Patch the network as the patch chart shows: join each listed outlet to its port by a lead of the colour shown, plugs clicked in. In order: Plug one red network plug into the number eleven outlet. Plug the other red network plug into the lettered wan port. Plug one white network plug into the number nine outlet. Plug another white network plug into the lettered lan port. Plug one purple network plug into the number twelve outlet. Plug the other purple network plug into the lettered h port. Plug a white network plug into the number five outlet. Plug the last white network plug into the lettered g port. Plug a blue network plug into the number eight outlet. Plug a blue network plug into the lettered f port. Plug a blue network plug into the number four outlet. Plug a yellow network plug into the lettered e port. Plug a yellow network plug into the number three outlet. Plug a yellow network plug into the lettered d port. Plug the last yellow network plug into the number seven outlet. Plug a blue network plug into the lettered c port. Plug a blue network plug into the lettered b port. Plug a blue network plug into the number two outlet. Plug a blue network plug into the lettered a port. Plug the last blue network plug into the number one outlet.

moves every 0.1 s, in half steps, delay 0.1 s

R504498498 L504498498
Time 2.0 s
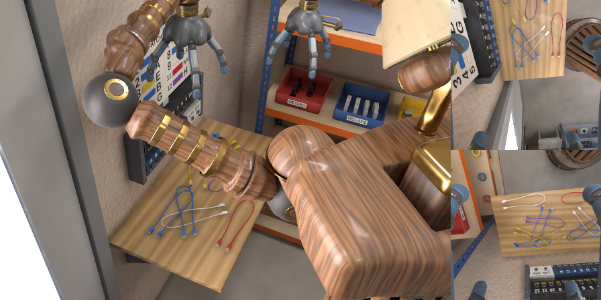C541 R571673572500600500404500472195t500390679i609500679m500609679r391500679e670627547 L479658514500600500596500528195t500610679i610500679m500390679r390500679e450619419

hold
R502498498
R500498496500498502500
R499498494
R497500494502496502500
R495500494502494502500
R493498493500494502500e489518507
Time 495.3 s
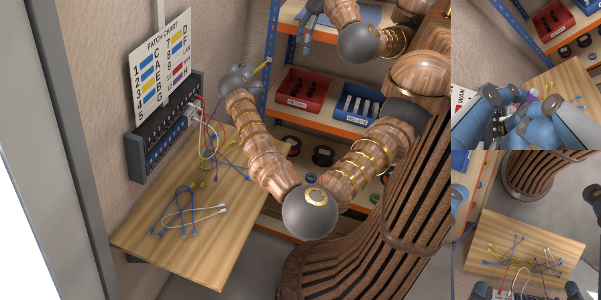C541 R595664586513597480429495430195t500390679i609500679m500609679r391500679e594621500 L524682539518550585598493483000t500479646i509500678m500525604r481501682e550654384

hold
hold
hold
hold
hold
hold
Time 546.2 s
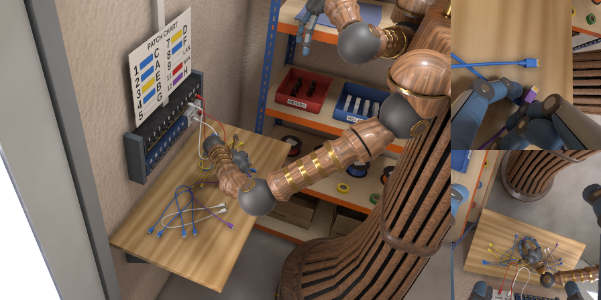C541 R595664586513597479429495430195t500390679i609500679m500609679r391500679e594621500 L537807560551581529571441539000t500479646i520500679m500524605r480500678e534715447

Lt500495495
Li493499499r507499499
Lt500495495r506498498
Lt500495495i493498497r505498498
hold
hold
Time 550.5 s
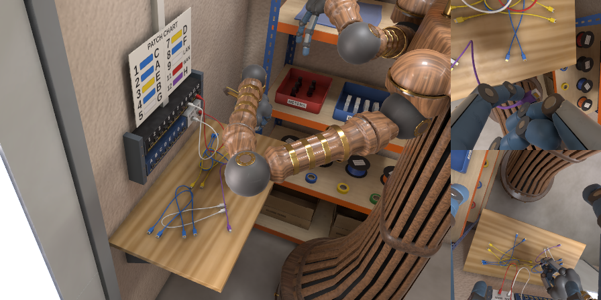C541 R595664586513597479429495430195t500390679i609500679m500609679r391500679e594621500 L536735551509595531478472593000t500479647i515498679m500525604r484498679e523671426

L495450516504464502500
L498452524504464502500
L499454530506464501500
L501454536508464501500
L501454536510464501500
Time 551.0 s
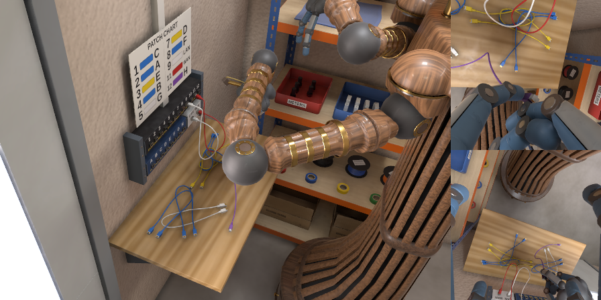C541 R595664586513597480429495430195t500390679i609500679m500609679r391500679e594621500 L533721555495594535448468579000t500479646i515498679m500524605r484498679e520664429

L501456534510466501500
L501456534512466499500
L501456534514466499500
L499456532514466499500
L499458534516468499500
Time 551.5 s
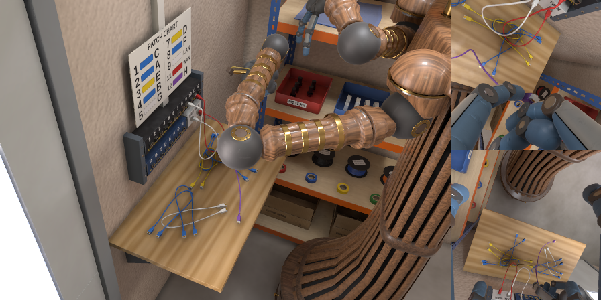C541 R595664586513597480429495430195t500390679i609500679m500609679r391500679e594621500 L532708565482589541423461550000t500479647i515498679m500525604r484498679e517660438

L501458534518468498500
L503458532518468498500
L501458532518468498500
L501458532520470496500
L501458532522470496500
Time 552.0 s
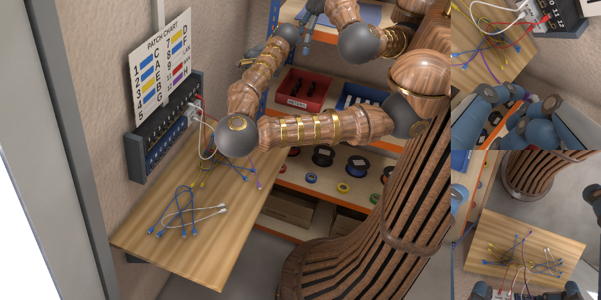C541 R595664586513597480429495430195t500390679i609500679m500609679r391500679e594621500 L531696574470583548411457517000t500479646i515498679m500524605r484498679e515659447

L501458534522472496500
L499458536520476496500
L499470534514480499500
L501486530510486499500
L500514526500492502500
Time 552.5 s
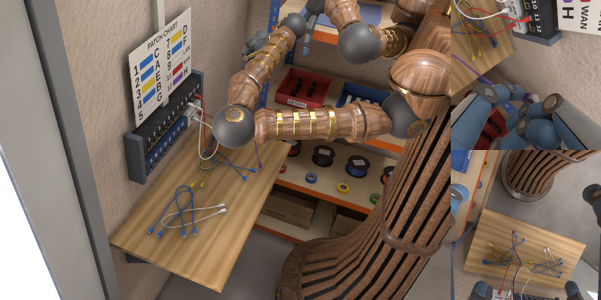C541 R595664586513597480429495430195t500390679i609500679m500609679r391500679e594621500 L529686582461575553409461489000t500479647i515498679m500525604r484498679e514659456

L500540520490496505500
L499562514483498510500
L497580510477500512500
L489586513473500512500
L481584516469500513500
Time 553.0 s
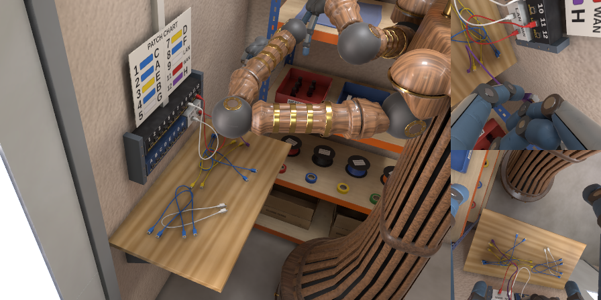C541 R595664586513597480429495430195t500390679i609500679m500609679r391500679e594621500 L528696588455577545411456486000t500479646i515498679m500524605r484498679e514660467

L470578519469500513500
L460572524469500515500
L452566526471500513500
L447560531473500510500
L441548531479500510500
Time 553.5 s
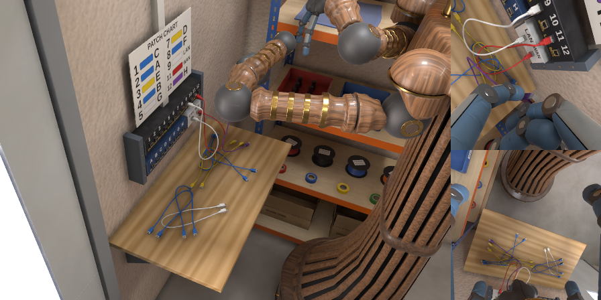C541 R595664586513597480429495430195t500390679i609500679m500609679r391500679e595621500 L517720593444580520418443503000t500479647i515498679m500525604r484498679e515659484

L440538529487500507500
L444528527492500505500
L450518523
L458510520
L467504515e500498504
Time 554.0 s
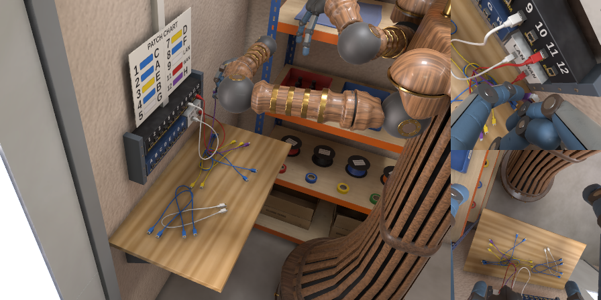C541 R595664586513597480429495430195t500390679i609500679m500609679r391500679e595621500 L500731600440579509421439510000t500479646i515498679m500524605r484498679e517661494

L477500512
L485498509
L492498505
hold
hold
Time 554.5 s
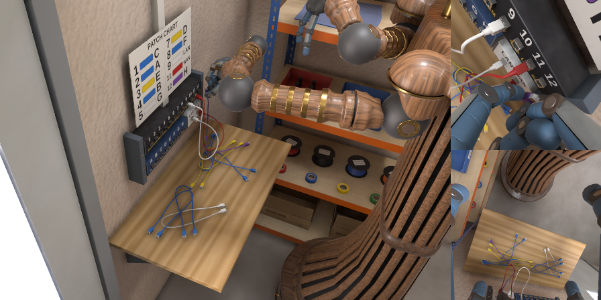C541 R595664586513597479429495430195t500390679i609500679m500609679r391500679e595622500 L493732603440579510421439510000t500479647i515498679m500525604r484498679e517660495

hold
hold
hold
L510498499
L520498496498502500500
L529498491
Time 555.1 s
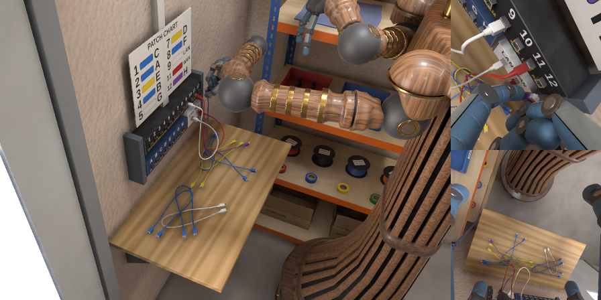C541 R595664586513597479429495430195t500390679i609500679m500609679r391500679e595622500 L494732603440579510421439510000t500479646i515498679m500524605r484498679e517660495

L537496489
L549496488500502502500
L555496485498504502500
L557496483498504500500
L557496483
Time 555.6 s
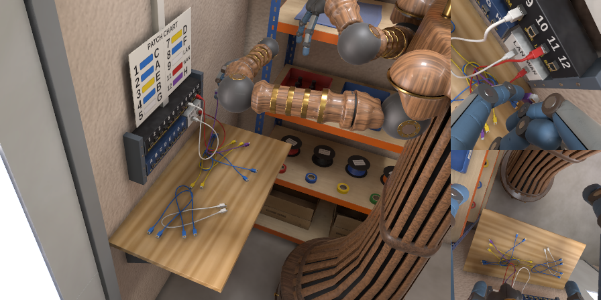C541 R595664586513597479429495430195t500390679i609500679m500609679r391500679e595622500 L505732599439579511422438513000t500479647i515498679m500525604r484498679e517660494

L559498481498502500500
L560502477498504500500
L562504472
L563506468498502500500
L563510464498502500500
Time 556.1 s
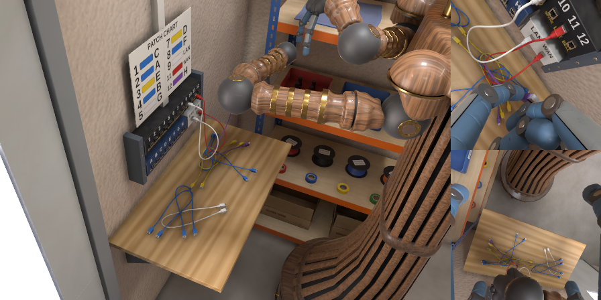C541 R595664586513597479429495430195t500390679i609500679m500609679r391500679e595622500 L521732593439579513423438515000t500479646i515498679m500524605r484498679e517661493

L563512462e500492502
L554514457e500486500
L542518452498496500500e495480492
L527524445498492498500e498460496
L513526439498488498500e495466484
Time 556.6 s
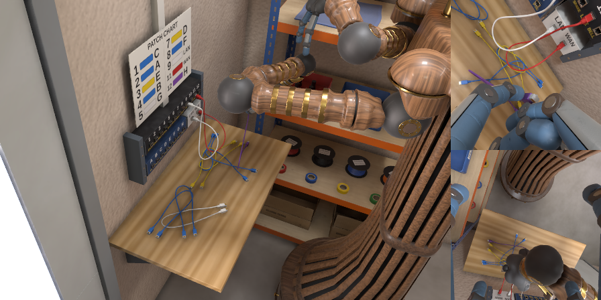C541 R595665586513597479429495430195t500390679i609500679m500609679r391500679e595621500 L536736581439578513423438516000t500479647i515498679m500525604r484498679e516659493

L500528432500484498500e493484470
L491530426500482500500e493480468
L489530427498480500500e493490468
L490532429498480498500e494512460
L486534435498478498500e494522460
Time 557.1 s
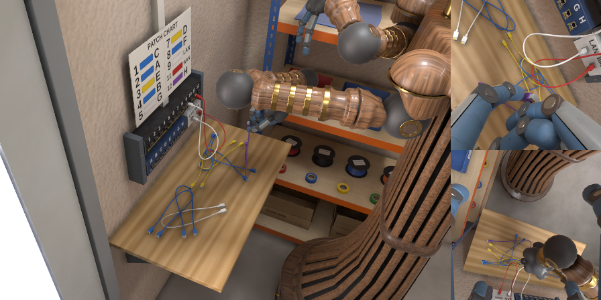C541 R595664586513597479429495430195t500390679i609500679m500609679r391500679e595621500 L535744561438578504422438504000t500479646i515498679m500524605r484498679e515653486

L485534439498476500500
L481534443498474500500
L477534448500472500500
L478534452500470500500
L476534454498470500500
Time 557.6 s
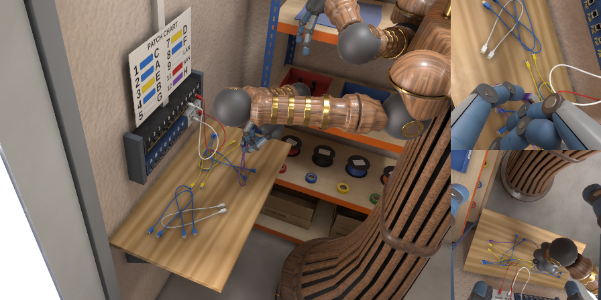C541 R595664586513597479429495430195t500390679i609500679m500609679r391500679e595622500 L530754544440579489422439486000t500479647i515498679m500525604r484498679e514660475

L476536454498470500500
L474534454500470502500
L476534454500470502500
L474534454500470500500
L474534456500470500500
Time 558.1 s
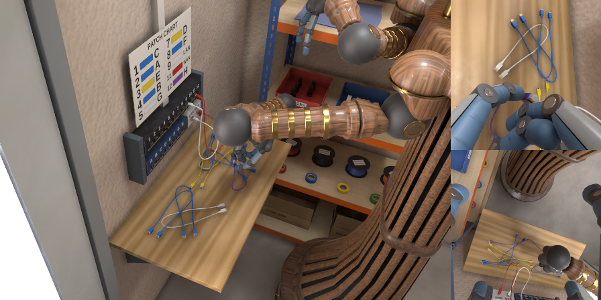C541 R595664586513597479429495430195t500390679i609500679m500609679r391500679e595622500 L522764530445579472430438464000t500479646i515498679m500524605r484498679e514669466

L474534458498470500500
L472534460498470500500
L473532462500470500500e508522475
L471530464500470500500e506516477
L471530466500470500500e508524477
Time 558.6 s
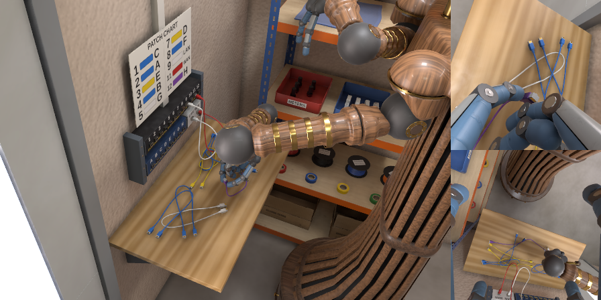C541 R595664586513597479429495430195t500390679i609500679m500609679r391500679e594621500 L514774517456579457443438445000t500479647i515498679m500525604r484498679e516677457

L471530466500470502500e508526479
L469528467500470502500
L469528469500470500500
L469530469500470500500
L471530468500472502500
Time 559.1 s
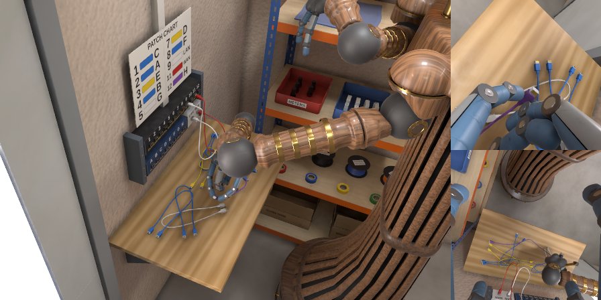C541 R595664586513597480429495430195t500390679i609500679m500609679r391500679e594621500 L505783507471579446462438431000t500479646i515498679m500524605r484498679e518683452

L473528468500474500500
L475526472500474500500
L476524476500476502500
L480522478500480502500
L482520479500482500500
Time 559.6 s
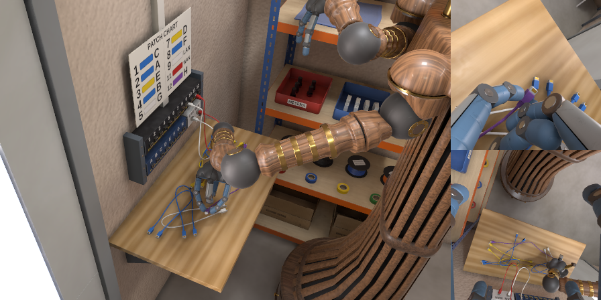C541 R595664586513597480429495430195t500390679i609500679m500609679r391500679e594621500 L498792498486579440481438424000t500479647i515498679m500525604r484498679e521690449

L482518481500484500500
L482518481500484502500
L485518485500484502500
L489514487502488500500
L491508491502492500500
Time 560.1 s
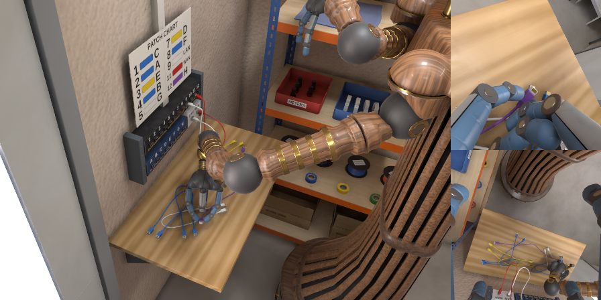C541 R595664586513597480429495430195t500390679i609500679m500609679r391500679e594621500 L493798493496578438494438422000t500479646i515498679m500524605r484497679e522694448

L495504494500494502500
L500502498
hold
hold
hold
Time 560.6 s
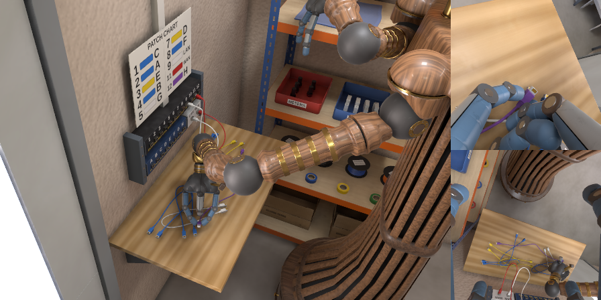C541 R595664586513597480429495430195t500390679i609500679m500609679r391500679e594621500 L491800491499579438498438421000t500479647i515498679m500525604r484497679e523695448

L500500498500498500500
L495504494502496500500
L491508493502494500500
L489510491502494502500
L489510491504494502500
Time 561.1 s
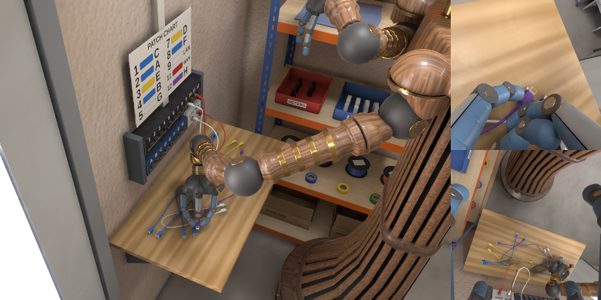C541 R595664586513597479429495430195t500390679i609500679m500609679r391500679e594621500 L490801490501579439500439421000t500479646i515498679m500524605r484497679e523696448

L489510493504494502500
L493510495
L498508498502498500500
L500506502
L502504502
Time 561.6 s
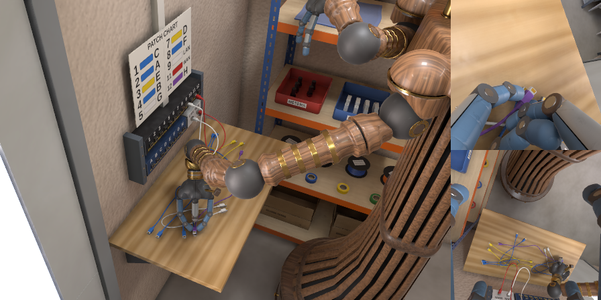C541 R595664586513597480429495430195t500390679i609500679m500609679r391500679e594621500 L487804488503581441504441419000t500479647i515498679m500525604r484497679e524697447

L504504502
L502504500
L502502500
hold
hold
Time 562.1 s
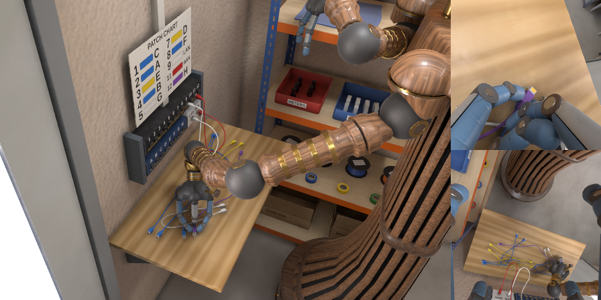C541 R595664586513597479429495430195t500390679i609500679m500609679r391500679e594621500 L487806488503581442504442419000t500479646i515499679m500524605r484498679e524698447

Lt500495493i508500500r495500500
Lt500495494r493500501
Li508500500r492500500
Lt500495495i503500500r497501500
Lt500495496i499501500r501501500
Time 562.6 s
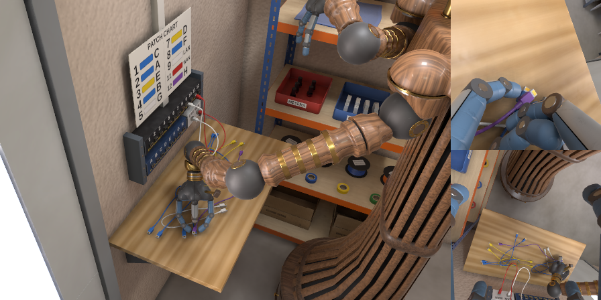C541 R594664586513597480429495430195t500390679i609500679m500609679r391500679e594621500 L487806488503581442504442419000t500479647i522499679m500525604r478498679e524698447

Lt500495495
Lt500495492i498501500r502501500
hold
Lt500495492
Lt500495493
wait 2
Lt500495494
Lt500495495
L504500502500504500500
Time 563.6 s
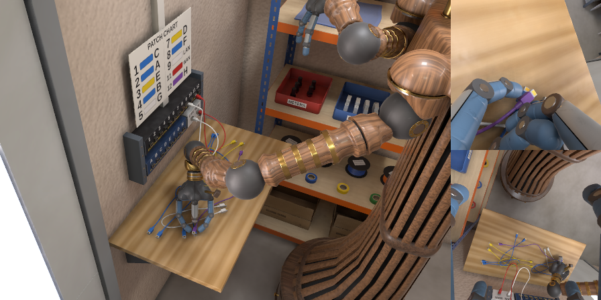C541 R595664586513597480429495430195t500390679i609500679m500609679r391500679e594621500 L487806488503581442504442419000t500479646i520500679m500525604r480500679e524698447

L504500502500510500500t500495495
L504498502500518500500t500495495
L504498502500522502500t500495496
L504500502500524502500t500495495
L504500502500524500500t500495491
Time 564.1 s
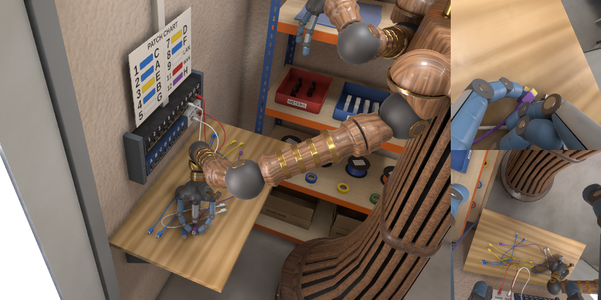C541 R595664586513597479429495430195t500390679i609500679m500609679r391500679e594621500 L487806488498581442496442419000t500479648i520500679m500524605r480500679e524697446

L504498502502518500500t500495492
L504498502502512500500t500495492
L502498502500506500500
hold
Lt500495495
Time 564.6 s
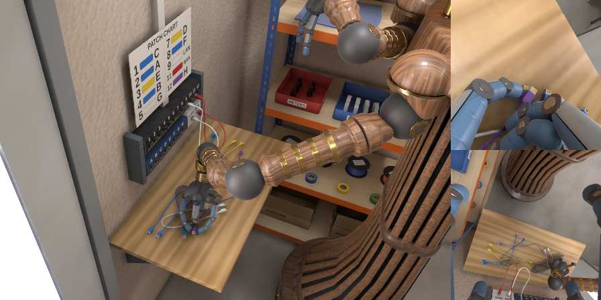C541 R595664586513597479429495430195t500390679i609500679m500609679r391500679e594621500 L487807488487582444482442420000t500479646i520500679m500524604r480500679e524695444

hold
Lt500495495
Lt500495495
Lt500495496
Lt500495495
L502496500t500494491
Lt500495492
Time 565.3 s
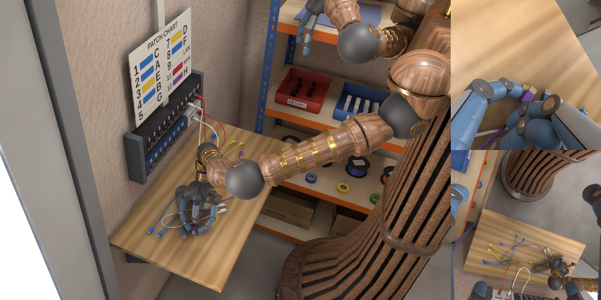C541 R595664586513597480429495430195t500390679i609500679m500609679r391500679e594621500 L487807488487582444482442420000t500479649i520500679m500524605r480500679e524695444

Lt500495492
L502498502t500495493
Li492500499r508500499
Lt500495494
Lt500495495i492500499r508500499
Lt500495495i492501499r508500499
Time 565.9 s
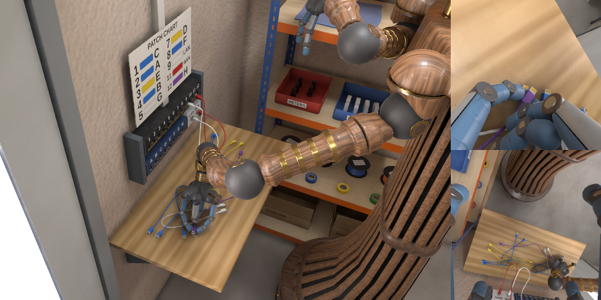C541 R595664586513597480429495430195t500390679i609500679m500609679r391500679e594621500 L487807488487582444482442420000t500479647i516500679m500525604r484500679e524694444

Lt500495496r508501499
Lt500495495i492501499
Lt500495492r509501498
Li491500497r512500495
Lt500495492i487498494r516499492
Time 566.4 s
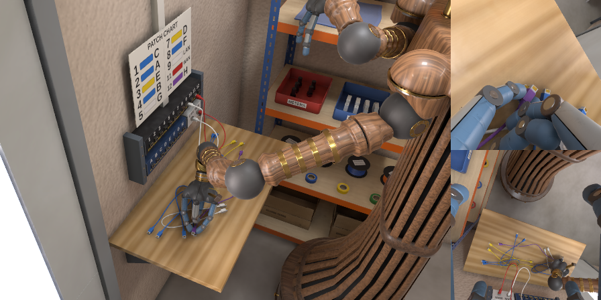C541 R595664586513597479429495430195t500390679i609500679m500609679r391500679e594621500 L487806489487582444482442420000t500479648i514501682m500524605r485501682e524694444

Li484497491r516498491
hold
hold
Lt500495495
L502498500
L502494500t500495496
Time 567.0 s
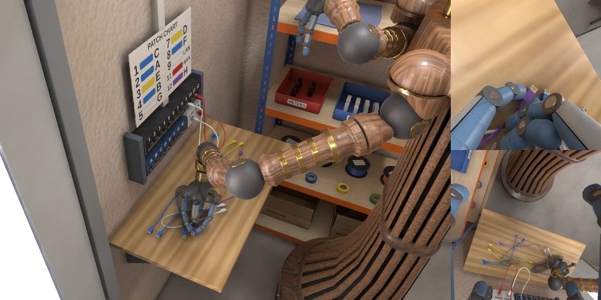C541 R595664586513597480429495430195t500390679i609500679m500609679r391500679e594621500 L487806488487582444482442420000t500479647i514501681m500525604r486501682e524694444

L502486502t500495495
L502474502t500495492i485500492r516500491
L502468500
L504466498
L504468500
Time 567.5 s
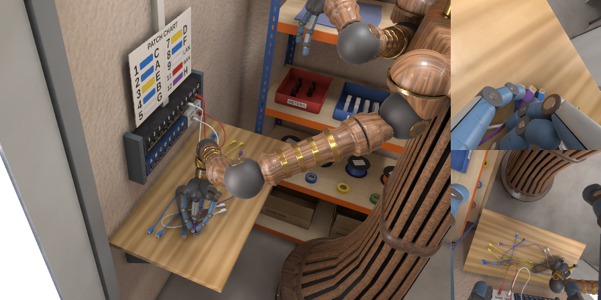C541 R594664586513597479429495430195t500390679i609500679m500609679r391500679e594621500 L487802488487582444482442420000t500479646i514499681m500524605r486499682e523692442

L502474500
L502484500
hold
hold
hold
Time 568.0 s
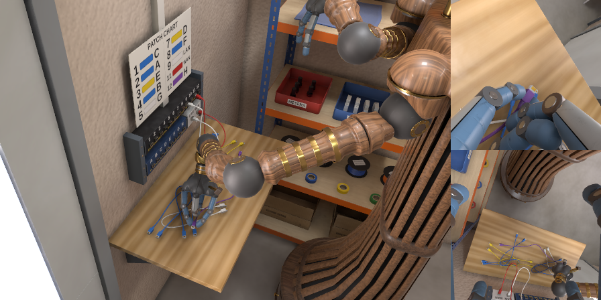C541 R595664586513597479429495430195t500390679i609500679m500609679r391500679e594621500 L487796488487582444482442420000t500479646i514499681m500525604r486500682e522689440

Lt500495495i494501496r505501496
Lt500495493m500501507
Li492502495r506501496
Li489501494r511501494
Li486501492r516501491
Li484500491r517500491
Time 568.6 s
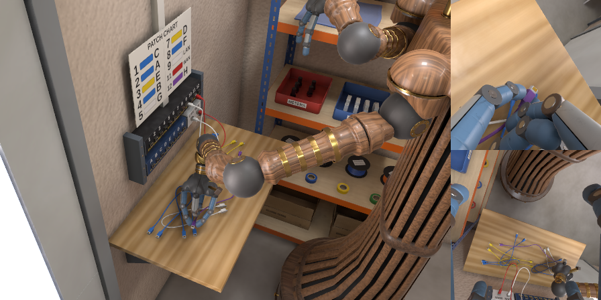C541 R595664586513597480429495430195t500390679i609500679m500609679r391500679e594621500 L487796488487582444482442420000t500479645i513501680m500525605r485501681e522689440

hold
hold
Lt500495496i494498498r508499497
Li491497496r512498494
Lt500495496i488497494r514497493
Li484498491r516498491
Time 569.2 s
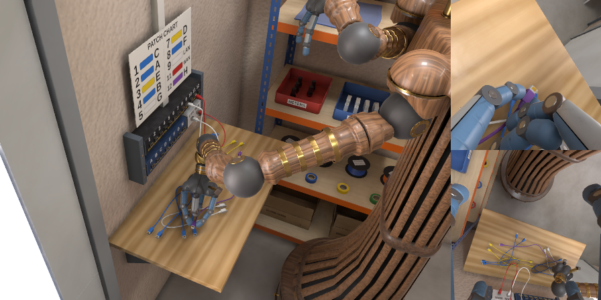C541 R595664586513597480429495430195t500390679i609500679m500609679r391500679e594621500 L487796488487582444482442420000t500479647i514500681m500525604r485500681e522689440

Lt500494492i483500491r517500491
Li483503491r517502491
Li493503496r508503496
Li489504494r510503494
Li487503493
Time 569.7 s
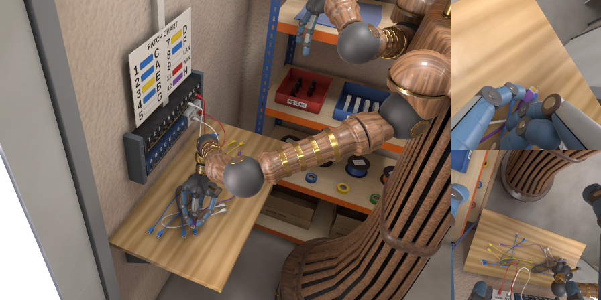C541 R595664586513597480429495430195t500390679i609500679m500609679r391500679e594621500 L487796488487582444482442420000t500479646i514500681m500524605r486500681e522689440

Lt500495494i484502491
Lt500495495
Lt500495495i486500492r511501494
hold
hold
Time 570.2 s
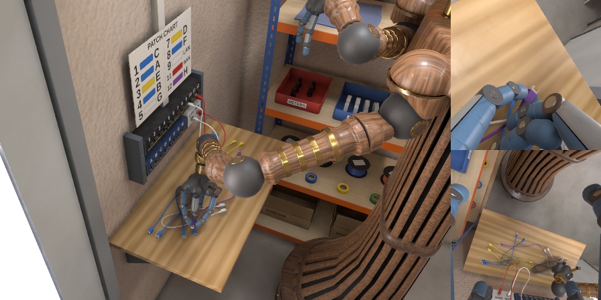C541 R595664586513597480429495430195t500390679i609500679m500609679r391500679e594621500 L487796488487582444482442420000t500479648i512502680m500525604r484502681e522689440

hold
hold
L502488502500502500500
L504474502
L507456505502506500500
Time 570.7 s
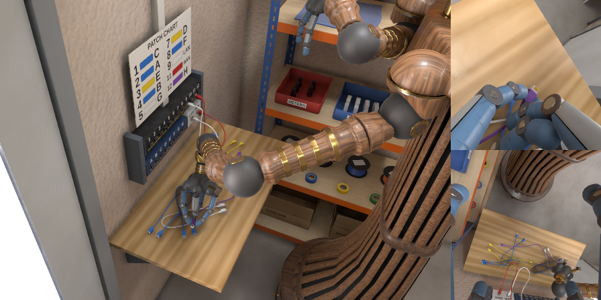C541 R594664586513597479429495430195t500390679i609500679m500609679r391500679e594621500 L487795488487582444482442420000t500479648i512502680m500524605r484502681e522688440

L513442513502512500500
L522432526502516500500
L531426537502520500500
L543426550500524502500
L551430560500526504500
